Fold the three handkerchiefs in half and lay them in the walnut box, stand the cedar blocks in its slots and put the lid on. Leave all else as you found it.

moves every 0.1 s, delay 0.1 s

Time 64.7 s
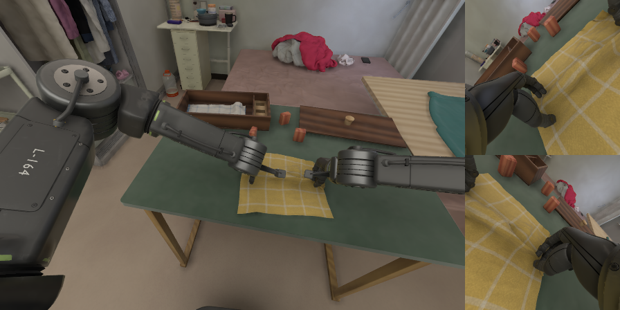C546 R561616334500600500521500598000t514529604i519546605m505537605r491535548l482534544e615544272 L515617343500600500479500402043t512489604i519433605m505433605r492466555l482467550e442539315

hold
Lt500495500i500505500
Lt500495500i500504500m500505500
Li500504500
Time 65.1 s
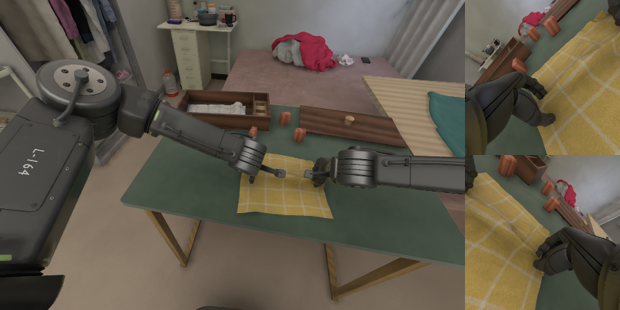C546 R561616334500600500521500598000t514529604i519546605m505537605r491535548l482534544e615544272 L515617343500600500479500402036t512486604i520438605m505438605r492466555l482467550e442539315

Lt500495500i500505500m500505500
Lt500495500m500505500
Lt500494500i500505500m500505500
Li500505500m500505500
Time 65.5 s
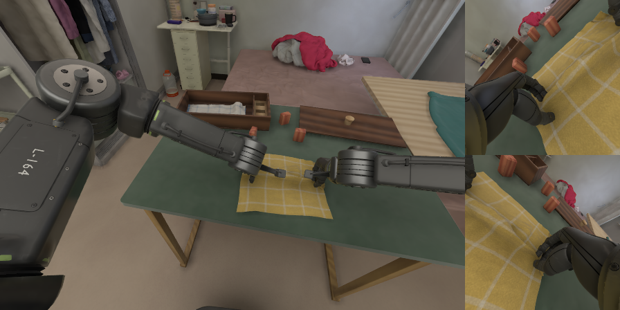C546 R561616334500600500521500598000t514529604i519546605m505537605r491535548l482534544e615544272 L515617343500600500479500402029t512484605i520441605m505444605r492466555l482467550e442539315

Lt500493500i500505500m500505500
Lt500493500i500506500m500505500
Lt500493500i500506500m500505500
Lt501492499i500506500m500505500
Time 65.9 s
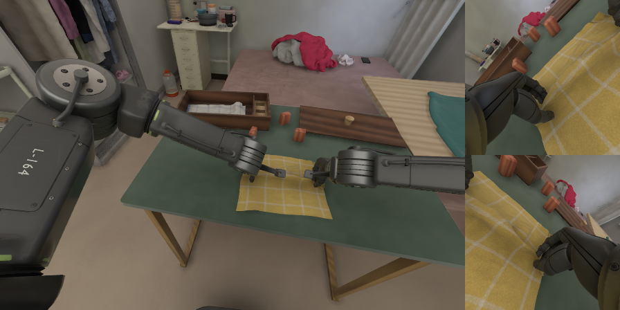C546 R561616334500600500521500598000t514529604i519546605m505537605r491535548l482534544e615544272 L515617343500600500479500402020t512481605i520447606m505450605r492466555l482467550e442539315

Lt501497499i500507500m500505500
R500500500 Li500507499m500505500
Li500508500m500506500
Li500502499m500506500
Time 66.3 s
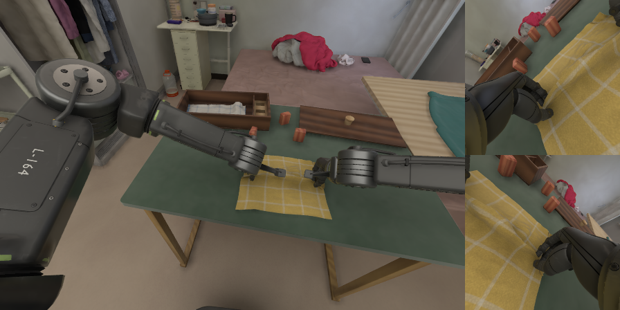C546 R561616334500600500521500598000t514529604i519546605m505537605r491535548l482534544e615544272 L515617343500600500479500402011t513478604i520453606m506456606r492466555l482467550e442538315

Lm500506500
Lt500496500i499505499m500502499
Lt500491498i499507498m499502498r500500499l500500499
Lt500491498i499507498r500500497l501500498
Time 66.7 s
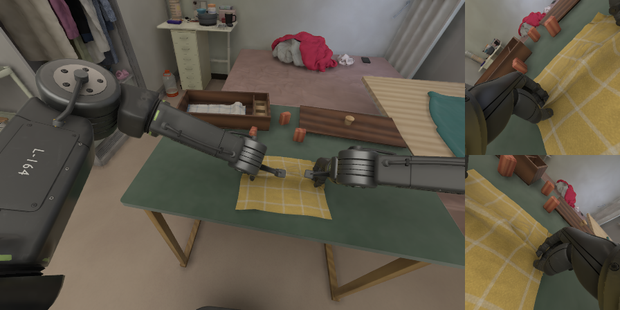C546 R561616334500600500521500598000t514529604i519546605m505537605r491535548l482534544e615544272 L515617343500600500479500402004t513475604i520456606m505460605r492466555l482467549e442539315

Lt500493498i499506498m500502499
Ll501500498
Lr500500498l500500498
Lr500500498
Lt500494499m499503499r500500498l500500498
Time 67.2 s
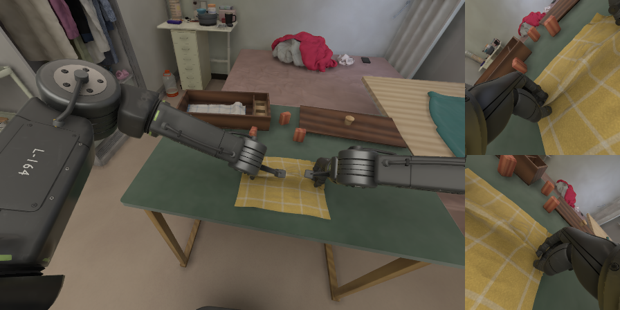C546 R561616334500600500521500598000t514529604i519546605m505537605r491535548l482534544e615544272 L515617343500600500479500402000t513473604i520459605m506461604r492466551l482467546e442539315

Lr500500498
Ll500499498
R499499499 Li499504499r500499498
R499495499 L499497499
R499489499 L499491499e500491498
R499481500 L499482499t500493498m500504498r500499499
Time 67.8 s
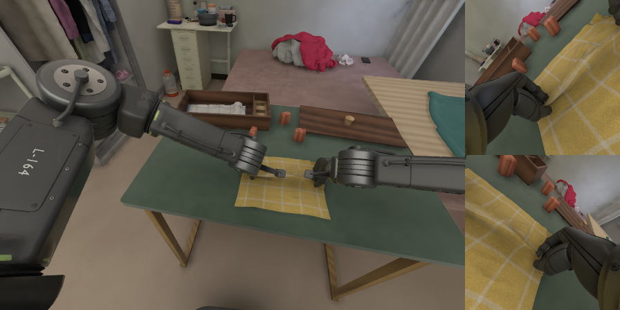C546 R561615334500600500521500598000t514529604i519546605m505537605r491535548l482534544e615543271 L515617343500600500479500402000t513473604i520460605m505461605r492465548l482466544e442538315

R499474500e500486496 L500474499i498504498
R499473499 L500474499
R499478499 L500478499
R499486499 L499486499
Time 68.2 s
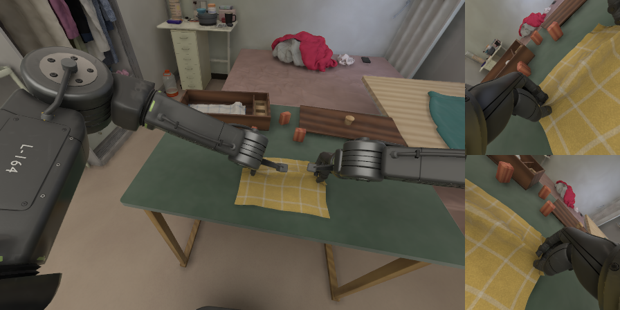C546 R561608334500600500521500598000t514529604i519546605m505537605r491535548l482534544e616540270 L515611343500600500479500402000t513473604i519460604m506461605r492464548l482466544e441533313

L499492500
R499496499
L499498499
hold
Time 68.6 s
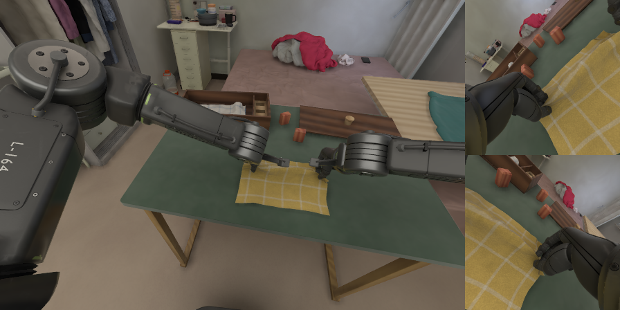C546 R561606334500600500521500598000t514529604i519546605m505537605r491535548l482534544e616539269 L515608343500600500479500402000t513472604i519460604m506461605r492464548l482466544e441532313

hold
hold
R499493500 L499493499
R499485500 L500484499
R499470500 L500468499500499500500
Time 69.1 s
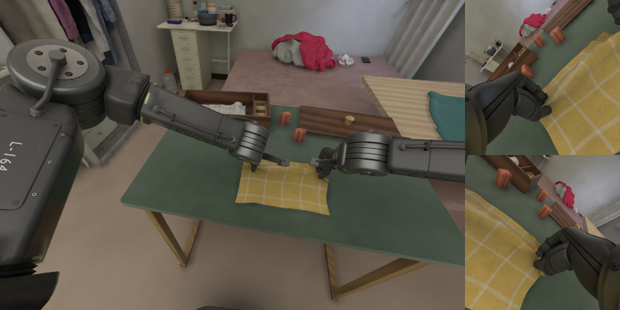C546 R561605334500600500521500598000t514529604i519546605m505537605r491535548l482534544e616538269 L515607343500600500479500402000t513472604i519460604m506461605r492464548l482466544e441531313

R499455499500499500500 L500453499e494476491
R498442499 L500439499500499500500e493468487
R497433500500498499500 L499430500500499500500e492465484
R491430504501498499500 L494426504501498499500e488466483
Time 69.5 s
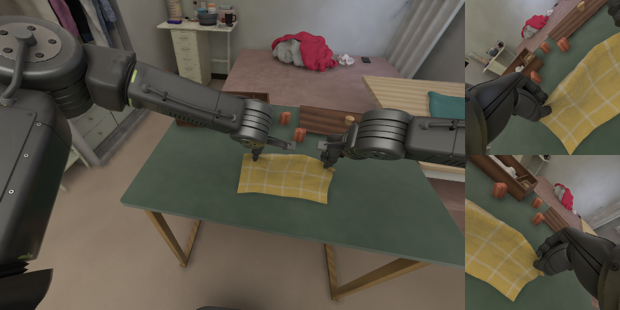C546 R561589334500600500520500598000t514529604i519546605m505537605r491535548l482534544e616533265 L515591343500600500480500402000t513472604i519460604m506461605r492464548l482466544e438523310

R483433511502497499500 L487429510502498499500
R470446523503497499500 L473443520503497499500
R458463534505497499500e464473533 L459460531505497499500
R448479543506497499500e456478542 L449478539506497499500
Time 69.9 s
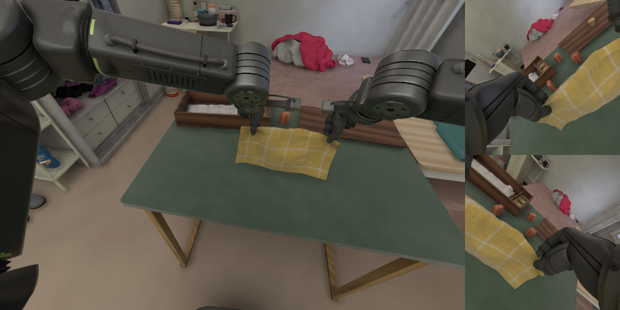C546 R554572340501600502517497598000t514529604i519546605m505537605r491535548l482534544e610524270 L509572348501600503483503402000t513472604i519460604m506461605r492464548l482466544e431516305

R443490548508497499500e451485546 L443490543507497499500
R441496549508497499500e448491546 L441496544508497499500
R441499549509497500500e445496545 L441499545508497500500
R441500549509497500500 L441500545508497500500
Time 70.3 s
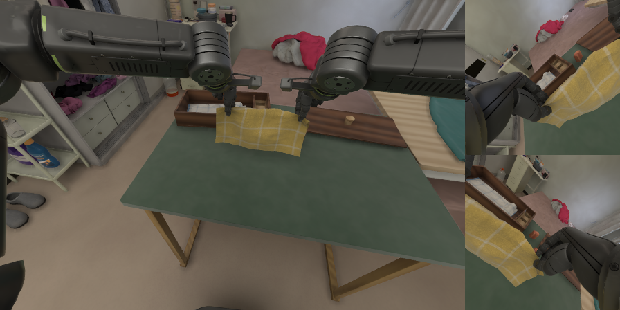C546 R537569355502600509514490599000t514529604i519546605m505537605r491535548l482534544e595520283 L493569362502599510486510402000t513472604i519460604m506461605r492464548l482466544e419519302

R441500550509497500500 L441500545508497500500e469515492
R441500550509497499500 L441500545508497499500e472515492
R442501550509497499500 L441500544508497499500e476515493
R445501547508497499500 L444500542508497499500e480515495
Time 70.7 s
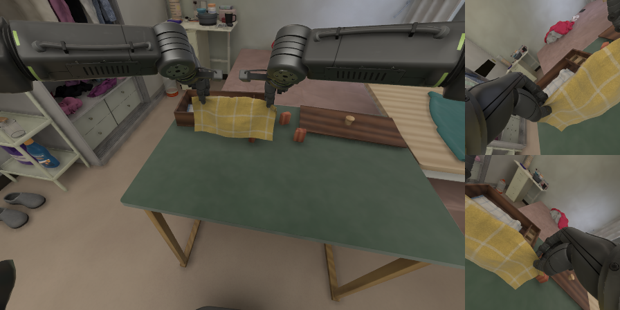C546 R520569371502598517511482598000t514529604i519546605m505537605r491535548l482534544e577521294 L475569376502598518489518402000t513472604i519460604m506461605r492464548l482466544e410523300

R450501543508497499500 L449499539508497499500
R460500534507498500500 L460499531
R472501524 L471499522505498500500
R484500514 L484499512
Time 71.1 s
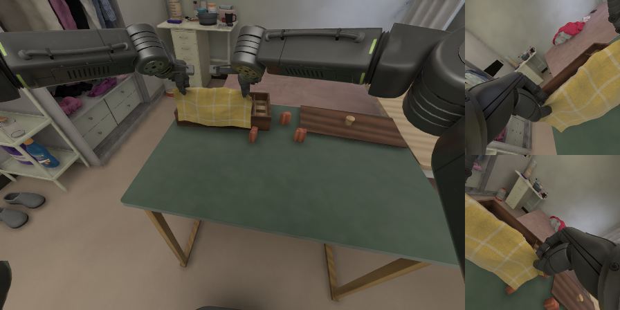C546 R506569383502597524509476597000t514529604i519546605m505537605r491535548l482534544e562525300 L461569387503597524491524403000t513472604i519460604m506461605r492464548l482466544e406527298

hold
R498499502502500500500
hold
L500499499
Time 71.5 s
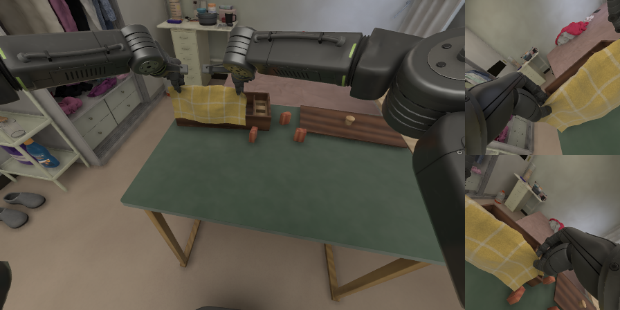C546 R504569385502597525509474596000t514529604i519546605m505537605r491535548l482534544e559526301 L459569389502597526492526404000t513472604i519460604m506461605r492464548l482466544e405528298

R501500499
hold
B501500500
B506500500
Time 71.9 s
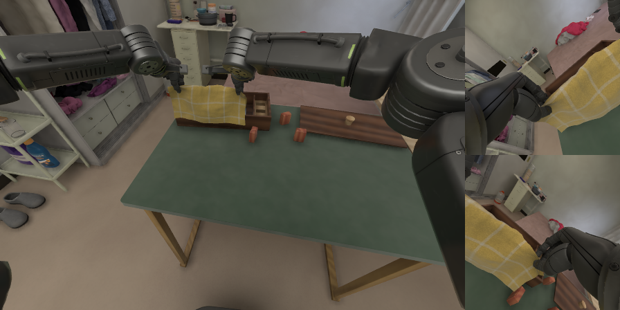C546 R504569385502597526508474596000t514529604i519546605m505537605r491535548l482534544e559526301 L459569389502597526492526404000t513472604i519460604m506461605r492464548l482466544e405528298

B515500500
B527501500
B537501500
B545502500
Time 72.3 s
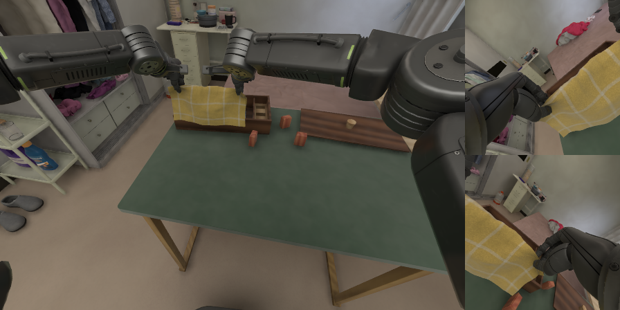C546 R504569386502597526508474596000t514529604i519546605m505537605r491535548l482534544e559527302 L459569390502597526492526404000t513472604i519460604m506461605r492464548l482466544e406528300

B550502500
B553502500
B552501500
B548501499
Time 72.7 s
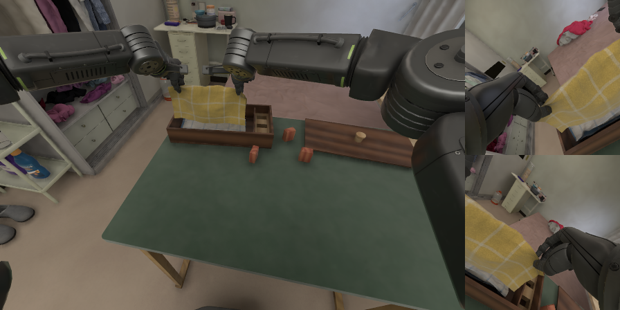C546 R504569385502597526508474596000t514529604i519546605m505537605r491535548l482534544e559527301 L459569389502597526492526404000t513472604i519460604m506461605r492464548l482466544e405528298

B542502499
B534502500
B524501500
B512500500
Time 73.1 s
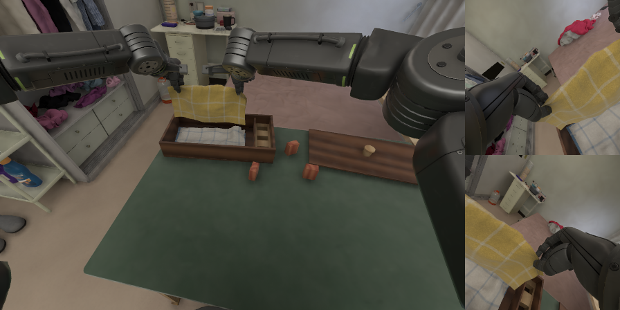C546 R504570384502597526508474596000t514529604i519546605m505537605r491535548l482534544e559526300 L459570388502597526492526404000t513472604i519460604m506461605r492464548l482466544e405527297

hold
hold
hold
hold
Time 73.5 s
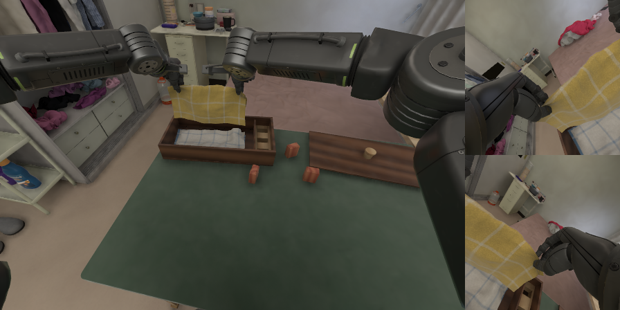C546 R504569385502596526508474596000t514529604i519546605m505537605r491535548l482534544e559526302 L459569389502596526492526404000t513472604i519460604m506461605r492464548l482466544e405528299

hold
hold
hold
hold
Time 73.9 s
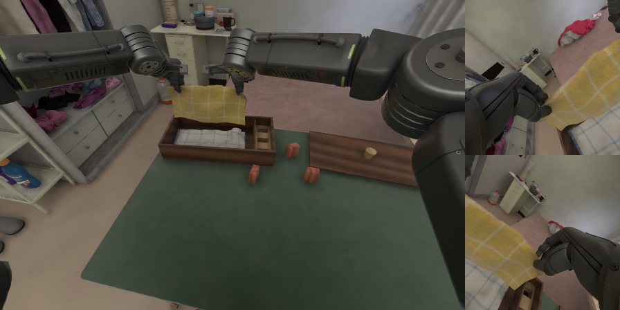C546 R504569385502597526508474596000t514529604i519546605m505537605r491535548l482534544e559526301 L459569389502597526492526404000t513472604i519460604m506461605r492464548l482466544e405528298

hold
hold
hold
hold
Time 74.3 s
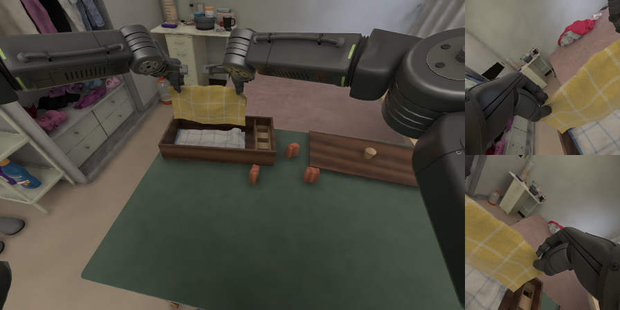C546 R504569385502597526508474596000t514529604i519546605m505537605r491535548l482534544e559526301 L459569389502597526492526404000t513472604i519460604m506461605r492464548l482466544e405528298

hold
R501503503501500500500 L501503503501500500500
R501508509502500500500 L501508509502500500500
R502518520504500500500 L502518519504500500500
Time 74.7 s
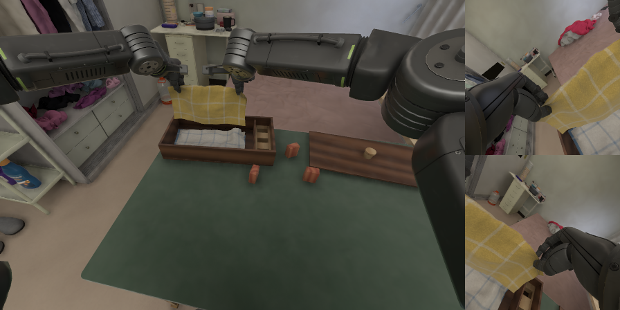C546 R504570386502596526508473596000t514529604i519546605m505537605r491535548l482534544e559527302 L459570390502596526492527404000t513472604i519460604m506461605r492464548l482466544e406528299

R503527528505500500500 L502527528505500500500
R503536529505500500500 L502536529505500500500
R502541523503500500500 L502541523503500500500
R501542508498500500500 L501541508498500500500e510518511
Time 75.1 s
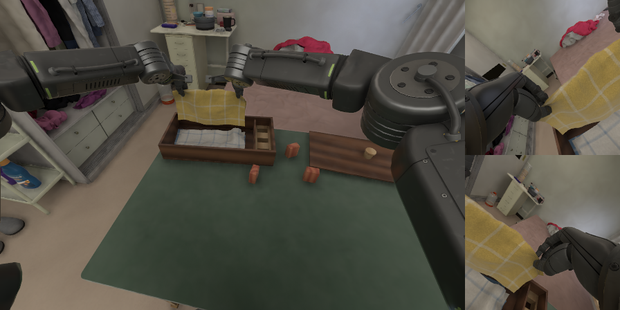C546 R505580394503595530508470595000t514529604i519546605m505537605r491535548l482534544e554535304 L459580398502595530492530405000t513472604i519460604m506461605r492464548l482466544e410534303

R499539493494500501500 L500539493494500500500e504513506
R499535480490500501500 L499535480491500501500e498506500
R499532472489500501500e507506501 L498532472489500501500e494506498
R498530467487500501500e509504500 L498530467487500501500e492504496
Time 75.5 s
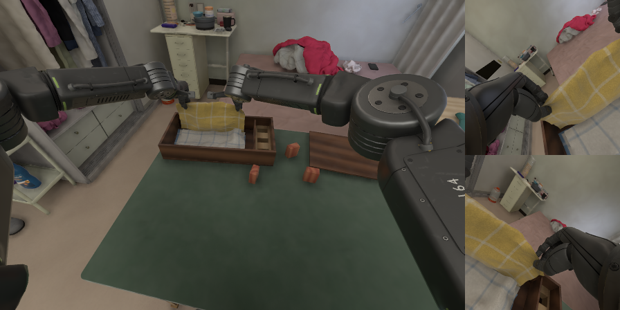C546 R504591391502597523509477597000t514529604i519546605m505537605r491535548l482534544e555540305 L459591395502597523492523403000t513472604i519460604m506461605r492464548l482466544e409537304

R498528465487500501500e509503500 L498528466486500501500
R498528465486500501500e510505499 L498528465486500501500
R498527465486500501500e509505499 L498527465486500501500
R498526466486500501500 L498526466487500501500
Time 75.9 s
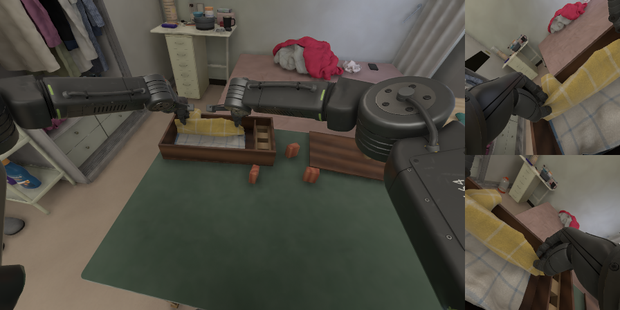C546 R503600381501600509509491599000t514529604i519546605m505537605r491535548l482534544e558541305 L458600384501600509492509401000t513472604i519460604m506461605r492464548l482466544e406538303

R498525468487500501500 L498524468487500502500
R499523472487500501500 L498522471487500502500
R499520476488500501500 L499520475488500501500
R500517480489500501500 L500517480489500501500
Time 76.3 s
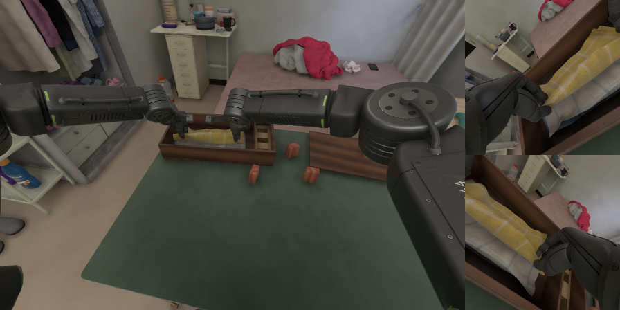C546 R502608371500600496509504600000t514529604i519546605m505537605r491535548l482534544e560543305 L457608375499600496492496400000t513472604i519460604m506461605r492464548l482466544e405539302

R500513484491500501500m500497498 L500513484491500501500
R500509489t500502499i501502500m501502499r500500501l500500501 L500508489t500496499i500499500m500499499r500500501l500500501
Rt499497500i501506500m501511500r500500503l500500503 L500504494t500501500i501491501m500490500r500501503
Rt499494501i501509501m500517501r501497504l501498504 Lt500504501i501485501m500485501r500502506l500500504
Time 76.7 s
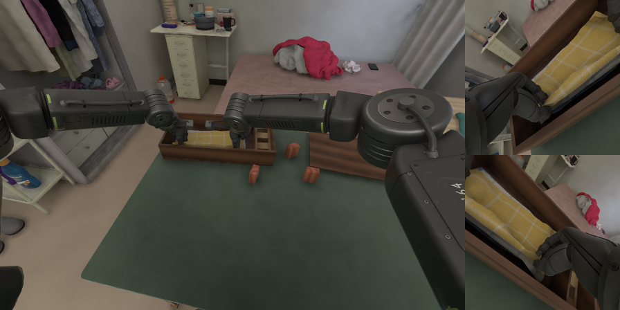C546 R502612367499599488509512599002t514530603i519548605m505541605r491535549l482534545e560545305 L457611371499599488492488401001t513472604i519458605m506458605r492465549l482466544e404540302

Rt499493501m500515501r500499505l501498505 Lt500505501i500486501m499486501l500501503
Rr500499504l500499503
L501499499i500497500m500497500r500500503l501501503
Rl500500501 Lr500500502
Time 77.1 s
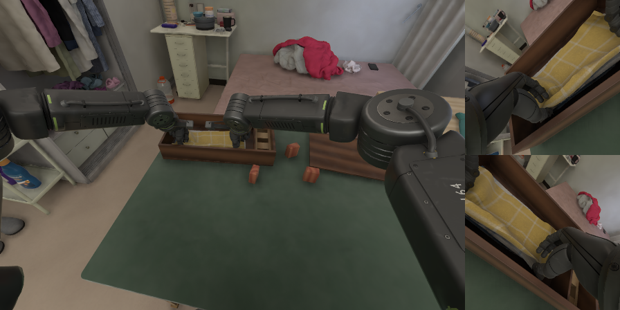C546 R502612367499599488509512599020t513523604i520555606m505555606r491533555l482533550e560545305 L457612371499599488492488401019t513476605i520445606m505444606r492466554l482467548e404540302

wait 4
R501499498
R502499498 L502499498
hold
hold
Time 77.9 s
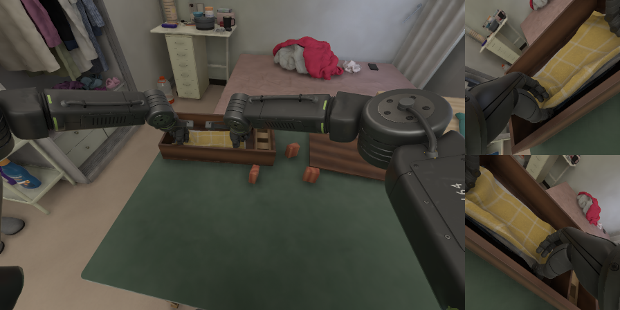C546 R502612367499599488509512599020t513523604i520555606m505556606r491533555l482532550e561545305 L457612371499599488492488401020t513477605i520445605m506444606r492466556l483467550e405540302

hold
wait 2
R501493499 L501495499t500505500i500495500m500495500
R501486499 L501490499t500508500i500493500m500493500
R501471499 L501482499
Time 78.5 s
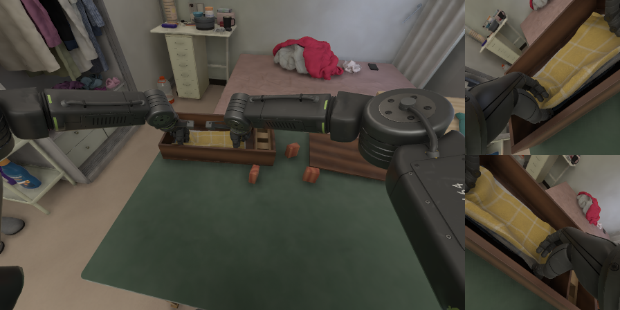C546 R502610367499599488509512599020t513523604i520556606m505556606r491533555l482532550e561544305 L457611371499599488492488401028t513481605i520441605m506440606r492466556l483467550e404540302

R503459498e503477496 L500475499
R511451493501501500500 L500469499t500501500
R523451487501502500500t500498500i500502500m500502500 L501464499i500499500e500485496
R539464479502503500500t500493500i500507500m500507500 L501463498e501484496
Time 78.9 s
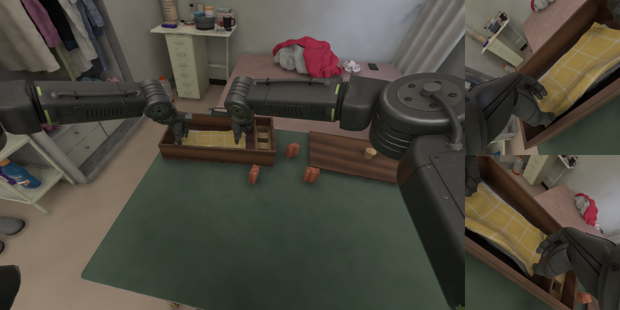C546 R505598366499599489509511599021t513523604i520556606m505556606r491533555l482532550e564537303 L457603371499599488492488401034t513484605i520438605m506437606r492466556l483467550e404537300

R552480473503505500500 L502465499e501485496
R561494469503506499500 L501472499e501488497
R565501466504506499500 L501479499
R566504465503506499500 L500487499
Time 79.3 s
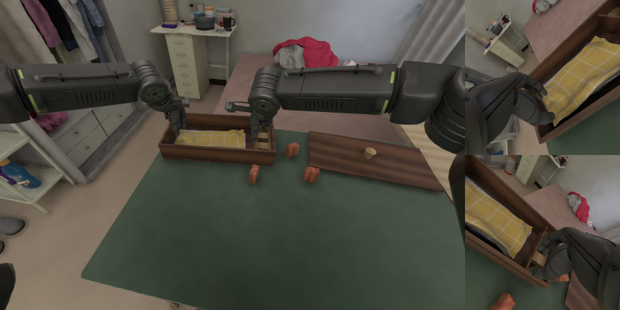C546 R521593358499600493515508599034t513516604i520562606m505563606r491533555l482532550e581531297 L457593371499599488492488401035t513484605i520437605m506437606r492466556l483467550e403533299

R566504465503507499500
R566504465503507499500
R565504465503507499500e554503459
R561504467503506499500e549505458
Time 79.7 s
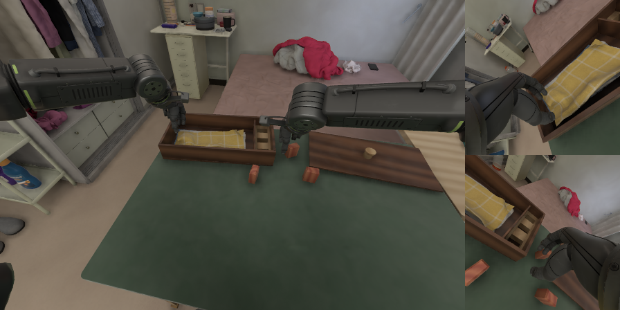C546 R541594348499600497522503598034t513516604i520562606m505563606r491533555l482532550e599532286 L457592371499599488492488401035t513484605i520437605m506437606r492466556l483467550e403532299

R556505469503506499500e543507459
R544504476e532507467
R531503482501503499500 L500499499
R518501490
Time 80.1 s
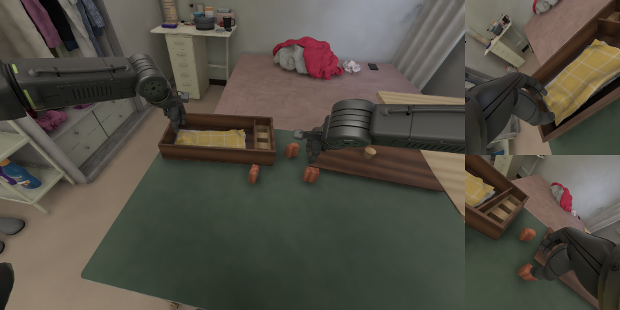C546 R555595340500600500526500596034t513516604i520562606m505563606r491533555l482532550e610533275 L457592371499599488492488401035t513484605i520437605m506437606r492466556l483467550e403532299

R509500494
R504500498500501500500
hold
hold
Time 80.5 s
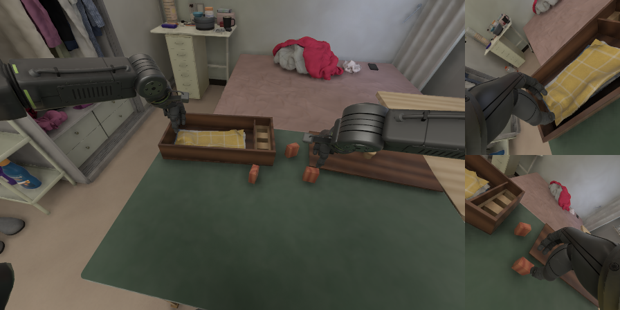C546 R558595339500600500528500596034t513516604i520562606m505563606r491533555l482532550e612534273 L457592371499599488492488401035t513484605i520437605m506437606r492466556l483467550e403532299

hold
hold
hold
R499499499
L499499499
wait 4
Rt500497501i499504501m500497498
Rt500489501i498513501m499485489
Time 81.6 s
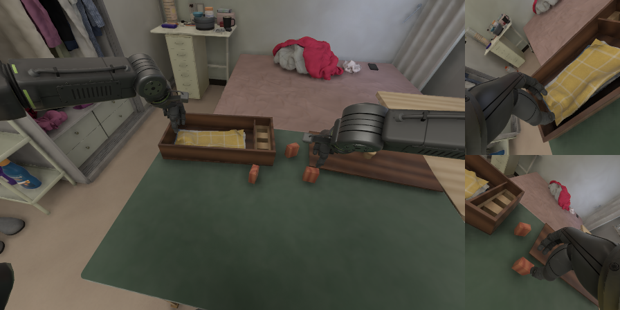C546 R558595339500600500528500596034t513516604i520563606m505563606r491533555l482532550e612534273 L457592371499599488492488401035t513484605i520437605m506437606r492466556l483467550e403532299

Rt500480500i496521499m499476474
Rt500478498i495521497m500480467
Rt500484497i495514497m501490473
Rt500492498
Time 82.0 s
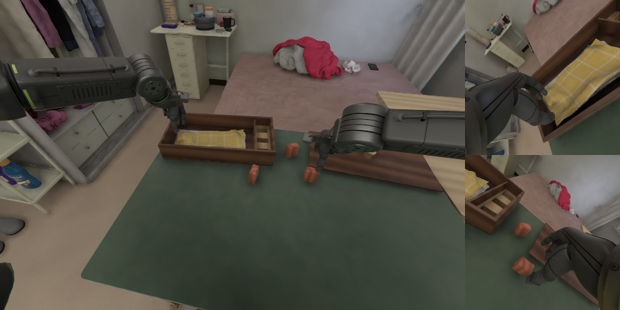C546 R558595339500600500528500596054t513495604i515586605m505538575r491533555l482532550e612534273 L457592371499599488492488401035t513484605i520437605m506437606r492466556l483467550e403532299

Rm500498494
Rm500500495
Rt500499500
hold
